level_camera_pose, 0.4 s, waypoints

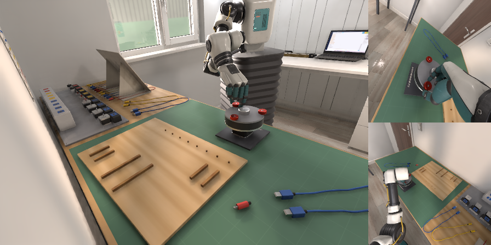R 166 282 636, -2 100 0, 42 1 -91, 16, tips 15 24 124, 15 69 126, 7 42 72, -10 40 65, -22 39 59. Base. Camera 387, -4 48 88, 100 9 0
R542570409498600500542501409016t500500500i500500500m500500500r500500500l500500500 B500500500

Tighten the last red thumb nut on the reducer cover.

R541570409500600500594500466017m499501501r500500501
